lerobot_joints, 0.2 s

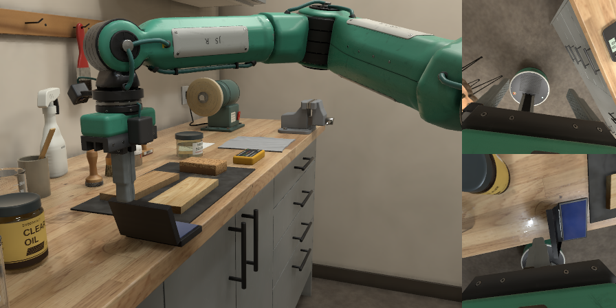R joints 19 104 -19 105 -77 87 -122, 429 -599 102, -1 0 -100, -75 -66 0, 0. L joints 105 7 -69 74 99 -115 73, 577 -35 297, 0 0 -100, 0 -100 0, 110. Torso joints 587. Camera 529 18 293, -39 -89 -22, -92 40 -1
{"right_j1.pos": 18.8, "right_j2.pos": 104.3, "right_j3.pos": -19.3, "right_j4.pos": 104.7, "right_j5.pos": -76.9, "right_j6.pos": 86.8, "right_j7.pos": -121.9, "right_grip.pos": 0, "left_j1.pos": 104.9, "left_j2.pos": 6.8, "left_j3.pos": -69.1, "left_j4.pos": 74.5, "left_j5.pos": 99.3, "left_j6.pos": -115.3, "left_j7.pos": 72.6, "left_grip.pos": 100, "t1.pos": 586.6}

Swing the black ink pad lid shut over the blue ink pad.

{"right_j1.pos": 18.7, "right_j2.pos": 103.9, "right_j3.pos": -22.1, "right_j4.pos": 105.3, "right_j5.pos": -78.2, "right_j6.pos": 83.9, "right_j7.pos": -121.8, "right_grip.pos": 0, "left_j1.pos": 104.9, "left_j2.pos": 6.9, "left_j3.pos": -69.1, "left_j4.pos": 74.5, "left_j5.pos": 99.3, "left_j6.pos": -115.3, "left_j7.pos": 72.6, "left_grip.pos": 100, "t1.pos": 586.6}
